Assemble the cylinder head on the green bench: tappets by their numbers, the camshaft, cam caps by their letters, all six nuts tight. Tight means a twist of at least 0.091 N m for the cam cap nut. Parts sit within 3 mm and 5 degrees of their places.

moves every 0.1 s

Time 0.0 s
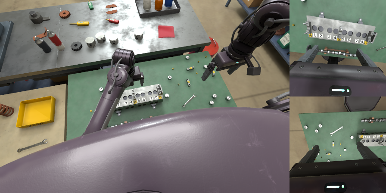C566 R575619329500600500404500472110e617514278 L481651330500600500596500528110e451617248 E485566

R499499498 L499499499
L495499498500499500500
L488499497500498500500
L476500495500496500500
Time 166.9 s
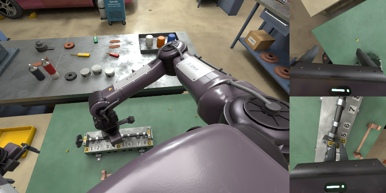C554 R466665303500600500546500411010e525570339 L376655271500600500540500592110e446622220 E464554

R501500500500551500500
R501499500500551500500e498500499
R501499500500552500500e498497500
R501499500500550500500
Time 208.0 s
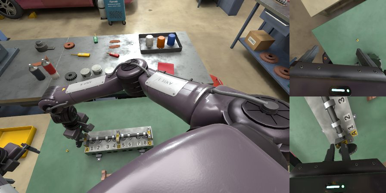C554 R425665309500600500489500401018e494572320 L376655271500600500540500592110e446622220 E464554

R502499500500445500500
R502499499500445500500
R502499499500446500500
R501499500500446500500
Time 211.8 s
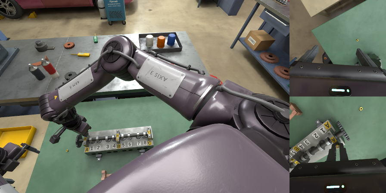C554 R425664309500600500412500547010e488554318 L377655271500600500540500592110e447622220 E464554

R502499500500554500500
R502499500500554500500
R502499500500554500500
R502499500500554500500
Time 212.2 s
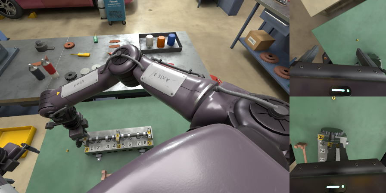C554 R425664309500600500476500597010e490561320 L377655271500600500540500592110e447622220 E464554

R501499500500554500500
R501500500501554500500
R501500500501554500500
R501500501500554500500
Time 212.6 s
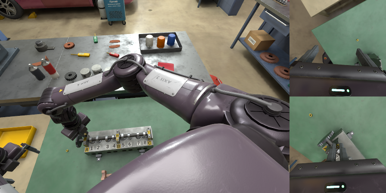C554 R425665309500600500556500583010e492568320 L376655271500600500540500592110e446622220 E464554

R502500501500555500500
R502500501501554500500
R502500501501554500500e500505497
R502500501500554500500
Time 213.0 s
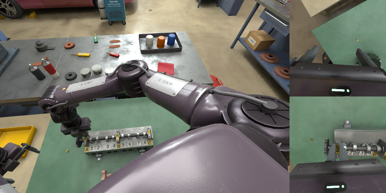C554 R425665309500600500599500513010e494573320 L377655271500600500540500592110e446622220 E464554

R502500501500554500500e498501498
R502500501501554500500e497497499
R502500501501554500500
R502500501500554500500e498500498
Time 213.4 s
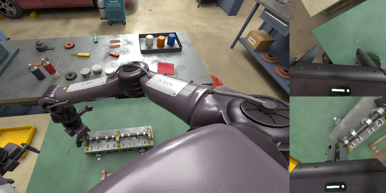C554 R425665309500600500582500443010e494574320 L377655271500600500540500592110e447622220 E464554

R502500501500554500500e497495499
R503500501500554500500
R503500501501554500500e497500498
R503500501500554499500e496498497
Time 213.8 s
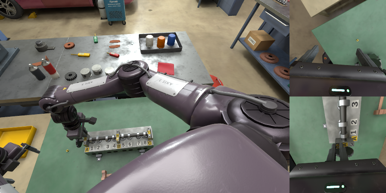C554 R425665309500600500503500400010e494573320 L377655271500600500540500592110e447622220 E464554

R503500501500554499500e497500497
R503500500501554500500e498500498
R503500500501554500500e498501498
R503500500500554500500
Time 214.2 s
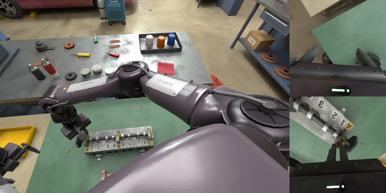C554 R425665309500600500428500431010e494574320 L377655271500600500540500592110e447622220 E464554

R503500500500554500500
R503500500500550500510
R502500500500531500508
hold
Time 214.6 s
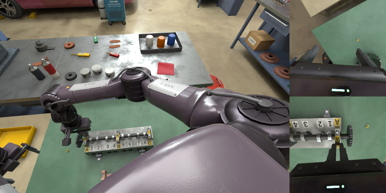C554 R425665309500600500401500483015e495578319 L377655271500600500540500592110e447622220 E464554

R502500500500501500500
hold
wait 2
R502499499500500500500
hold
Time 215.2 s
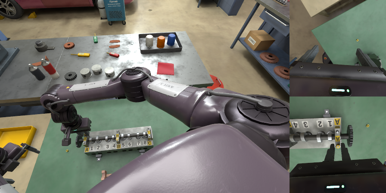C554 R425665309500600500401500483018e495578318 L376655271500600500540500592110e446622220 E464554

hold
R501499500500477500500
R501499499500453500500
R501499499500446500500
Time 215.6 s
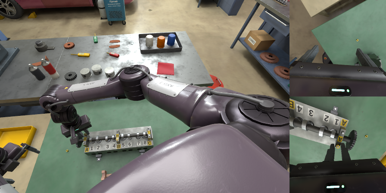C554 R425665309500600500413500450018e495576319 L376655271500600500540500592110e446622220 E464554

R502499499500446500500
R502498500500446500500e496485502
R502499500500446500500
R501499500500446500500
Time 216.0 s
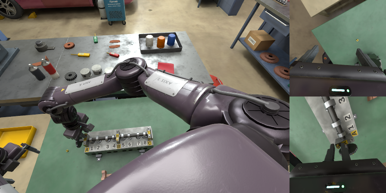C554 R425665309500600500489501401018e493571320 L376655271500600500540500592110e446622220 E464554

R501499499499446500500
R501499500499446500500
R502499500500446500500e493485498
R502499500500446500500
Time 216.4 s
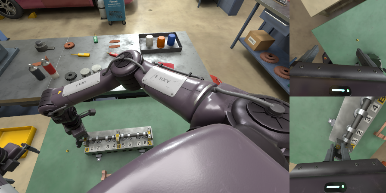C554 R425665309500600500559500419018e491565320 L376655271500600500540500592110e446622220 E464554

R502499499500446500500
R502499499500446501500
R502499500500446501500
R502499500500446500500e491484494
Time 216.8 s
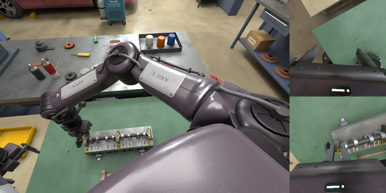C554 R425665309500600500600500500018e489559319 L376655271500600500540500592110e446622220 E464554

R501499500500446500500e493488494
R501499499500446500500e498498497
R501499499500446500500e499502498
R502499500500446500500e498500498
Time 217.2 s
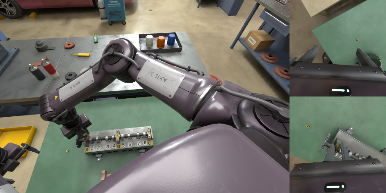C554 R425665309500600500567500574018e488556318 L377655271500600500540500592110e447622220 E464554

R502499500500446500500e499499498
R501499500500446500500e499501498
R501499500500445500500e499501498
R502499500499445500500e500501499
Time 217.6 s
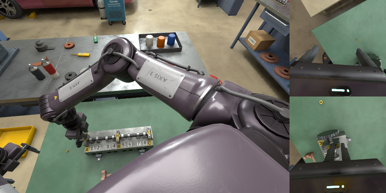C554 R425665309500600500500500600018e487555318 L377655271500600500540500592110e446622220 E464554

R502500499499446500500e501502499
R502500500500446500500e500503499
R501499500500446500500e499502498
R501498500500446500500e499500498
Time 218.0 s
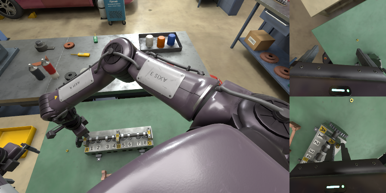C554 R425665309501600500419500559018e487555318 L377655271500600500540500592110e446622220 E464554

R502499499500446500500
R502500499500445500500
R501499499499449500500
R501499500499469500500
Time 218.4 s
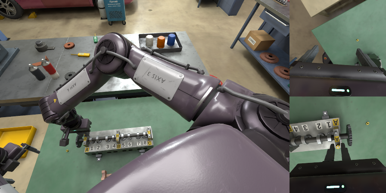C554 R425665309501600500401501486018e485551315 L377655271500600500540500592110e446622220 E464554

hold
R502499500500499501500
R502499500500500501483
hold
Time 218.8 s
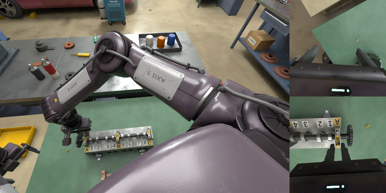C554 R425665309500600500402500482018e485550315 L377655271500600500540500592110e446622220 E464554

hold
hold
hold
hold
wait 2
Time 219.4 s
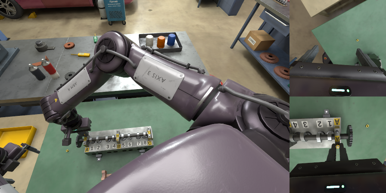C554 R425665309500600500402500483010e486550316 L377655271500600500540500592110e447622220 E464554

R502499499500524499500
R502499499500547499500
R502499499500554500500
R502499499500554500500
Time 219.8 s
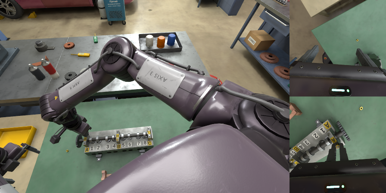C554 R425665309500600500408500538010e487555317 L377655271500600500540500592110e447622220 E464554

R502499499500554500500
R501499499500554500500
R501499500500554500500
R501499500500554501500
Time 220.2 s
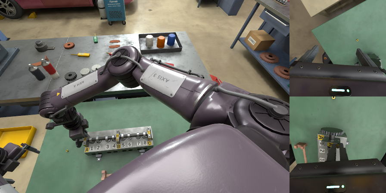C554 R425665309500600500477500597010e490562319 L377655271500600500540500592110e446622220 E464554

R501499500501554501500
R501499500500554500500
R501499500500554500500
R501499501500554500500
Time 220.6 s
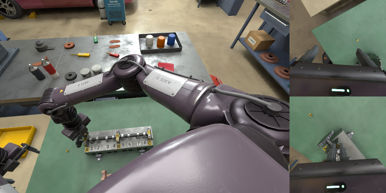C554 R425665309500600500557500582010e492568320 L376655271500600500540500592110e446622220 E464554

R501499501501554500500
R501499501501554500500
R501499501501554500500
R502499501501554500500e500504498
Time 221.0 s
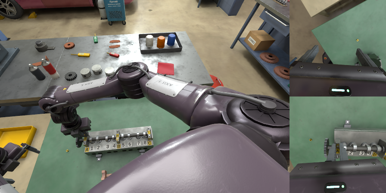C554 R425665309500600500599500513010e494574319 L377655271500600500540500592110e446622220 E464554

R502499502501554500500e498498499
R502499502501554500500e499499499
R502499502501554500500e499498499
R502499501501554500500e498497499
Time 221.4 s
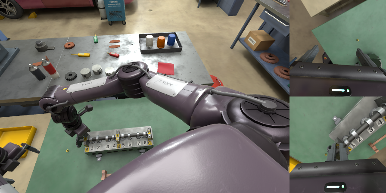C554 R425665309500600500576500435010e494574319 L377655271500600500540500592110e447622220 E464554

R503499501501554500500e498498499
R503499501501554500500e497500498
R503499501500554500500e498501498
R503499501500554500500e497500498
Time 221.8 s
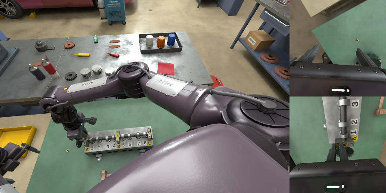C554 R425665309500600500503500400010e494574319 L377655271500600500540500592110e447622220 E464554

R503499501500554500500e498499499
R503499500500554499500e498501497
R503499500500554499500
R503499500500554500500
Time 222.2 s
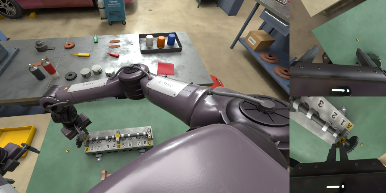C554 R425665309500600500428500431010e495576319 L377655271500600500540500592110e447622220 E464554

R503499500500554500500
R503499500500550500510
R503499499500531500508
hold
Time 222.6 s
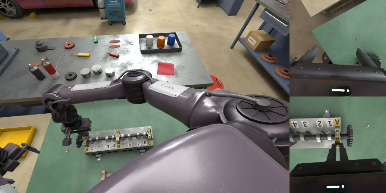C554 R425665309500600500401500483010e496580318 L377655271500600500540500592110e447622220 E464554

R502499499500501500500
hold
hold
hold
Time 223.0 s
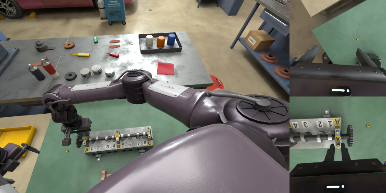C554 R425665309500600500401500483018e496580318 L376655271500600500540500592110e446622220 E464554

hold
R502499500500477500500e495492501
R502499500500454500500
R501499500500446500500
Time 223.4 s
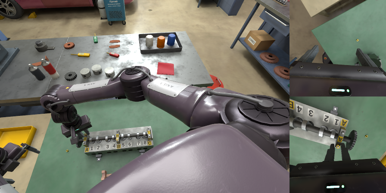C554 R425665309500600500413500450018e495577318 L376655271500600500540500592110e446622220 E464554

R501499499500445500500
R502499499500446500500
R502499500500446500500e495486501
R502499500500446500500
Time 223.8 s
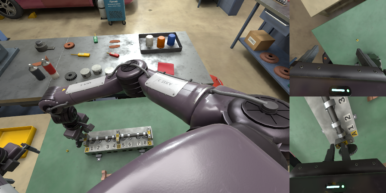C554 R425666309500600500490500401018e493572319 L376655271500600500540500592110e446622220 E464554

R501499500500446500500
R502499499500446500500
R502499499500446500500e494486499
R501499500500446500500
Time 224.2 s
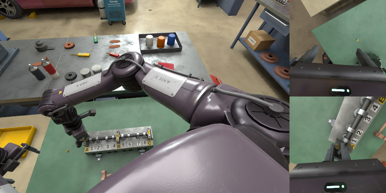C554 R425666309500600500567500426018e491566320 L376655271500600500540500592110e446622220 E464554

R501499500500446500500
R502499499499446500500
R502499500500446500500e493483496
R502499500500446500500
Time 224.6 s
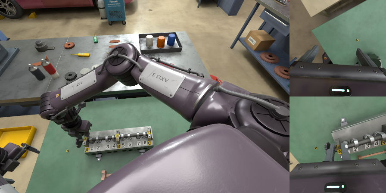C554 R425665309500600500600500500018e489560319 L376655271500600500540500592110e446622220 E464554

R502499499500446500500
R501499500500446500500e496494496
R501499500499446500500e500500498
R502499500499446500500e500501499
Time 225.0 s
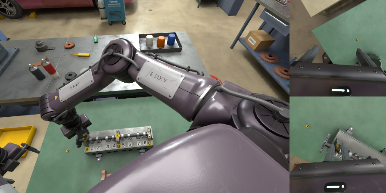C554 R425665309501600500567500574018e487556318 L377655271500600500540500592110e447622220 E464554

R502499500500446501500e500500500
R501499499500446501500e500503500
R501499500500446500500e499502498
R502499500500446500500e497500498
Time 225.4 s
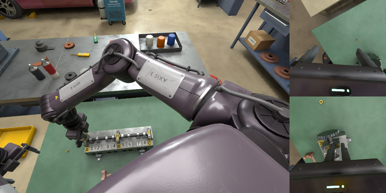C554 R425665309500600500490500599018e488556318 L376655271500600500540500592110e446622220 E464554

R501499500500446500500e499501498
R502500499500446500500e499501498
R502499499500445500500e499503499
R501499500500445500500e499502498
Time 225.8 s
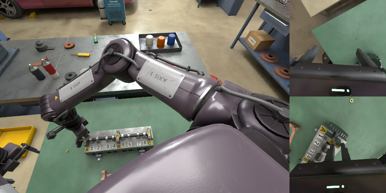C554 R425665309500600500419500559018e488556318 L377655271500600500540500592110e446622220 E464554

R502500500500446500500
R501499500500446500500e494491494
R501499499500450500500
R502499499499469500500
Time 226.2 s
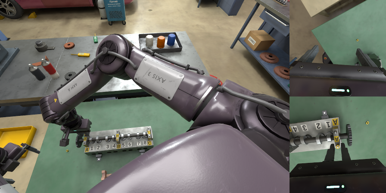C554 R425666309500600500401500487018e486552316 L377655271500600500540500592110e447622220 E464554

hold
R502499501500499500500
R502499501500500500483
hold
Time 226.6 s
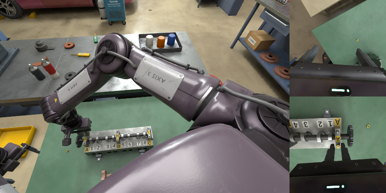C554 R425665309500600500402500483018e486551316 L377655271500600500540500592110e446622220 E464554

hold
hold
hold
hold
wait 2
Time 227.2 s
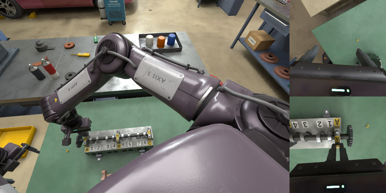C554 R425665309500600500401500483010e486551316 L377655271500600500540500592110e447622220 E464554

R502499499501522500500
R502499499501545500500
R502499499500552500500
R502499499500552500500
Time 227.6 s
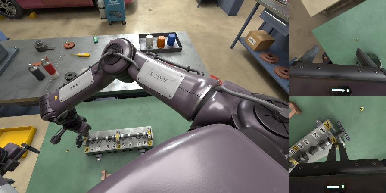C554 R425665309501600500411500545010e487556317 L377655271500600500540500592110e447622220 E464554

R502499499500552501500
R501499499500551501500
R501499500500552500500
R501499500500552500500
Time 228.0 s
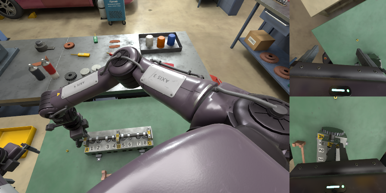C554 R425666309501600500461500592010e490562319 L377655271500600500540500592110e447622220 E464554

R501499500500552501500
R501499500500552501500
R501499500500552500500
R501499501500552500500
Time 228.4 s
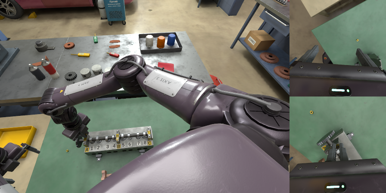C554 R425666309501600500549500587010e492569320 L376655271500600500540500592110e446622220 E464554

R501499501500552500500
R501499501501552500500
R501499501501552500500
R502500501501551500500e500504498
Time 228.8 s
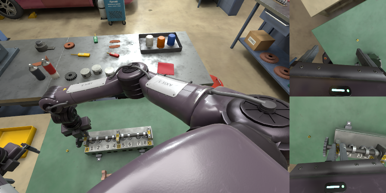C554 R425666309501600500597500526010e494574319 L376655271500600500540500592110e446622220 E464554

R502500501501552500500
R502500502501552500500e500500499
R502500502501552500500e498496499
R502500501501552500500
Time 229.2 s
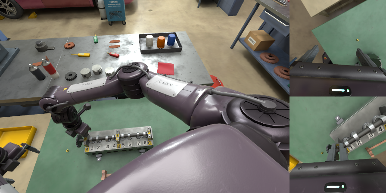C554 R425666309500600500590500457010e494574319 L377655271500600500540500592110e446622220 E464554

R503500501501552500500e499499499
R503500501500550500500
R503500501500541500500e497498499
R503500501500532500500
